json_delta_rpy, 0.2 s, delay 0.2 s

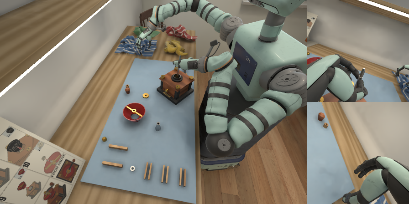R 569 -320 112, 0 0 -100, 97 25 0, 48, tips 13 9 105, 20 70 106, 5 70 105. L 428 -20 201, 22 -87 -45, -97 -25 1, 0, tips 15 -29 90, 16 -45 92, 5 -38 54. Camera 598 555 594, -6 -65 -76, -100 9 0

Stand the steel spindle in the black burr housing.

{"right": {"position": {"x": -0.1, "y": -0.3, "z": 0.0}}, "left": {"position": {"x": 0.5, "y": 0.4, "z": -11.7}, "rotation": {"roll": 0.1, "pitch": -0.4, "yaw": 0.0}}}
